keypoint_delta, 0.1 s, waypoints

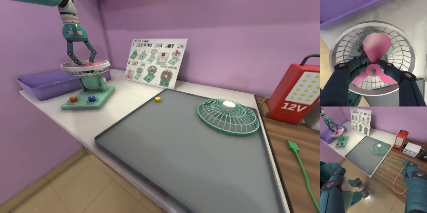R 275 -166 -85, -16 67 72, 99 11 12, 126, tips 0 -75 146, 12 74 147, -12 74 147. L -361 93 553, 6 100 -5, 80 -1 59, 22, tips 0 21 145, 12 -16 146, -12 -21 146. Base. Head 46 32. Camera 260, 0 53 85, 100 0 0

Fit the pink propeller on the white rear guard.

R500500500500499499500499500 L500500500504500502495501498t500503500i500497500m500497500 B500500500 E499499
